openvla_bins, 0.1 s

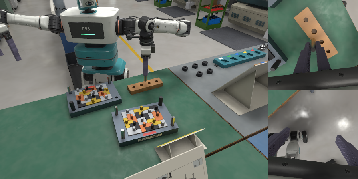R -673 -180 909, 1 78 63, -92 -24 31, 128. L 63 -97 934, 3 77 63, 8 -63 77, 15. Base. Camera 638, -2 -78 -63

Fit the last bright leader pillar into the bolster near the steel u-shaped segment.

128 128 128 128 128 128 255 111 135 119 128 128 128 0 128 128 128
